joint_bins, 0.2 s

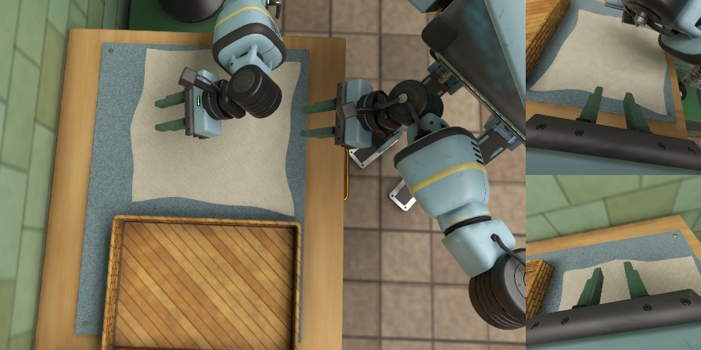R joints 78 56 -45 121 -164 104 75, 567 -408 87, 65 -54 -53, -64 -77 0, 35. L joints 133 -7 -97 114 49 -67 -90, 374 -211 92, 52 -55 -65, -72 -69 1, 35. Torso joints 393. Camera 605 -86 985, -11 -12 -99, -73 68 0

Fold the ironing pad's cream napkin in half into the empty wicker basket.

126 131 123 123 127 118 132 81 123 124 123 118 124 133 126 81 128
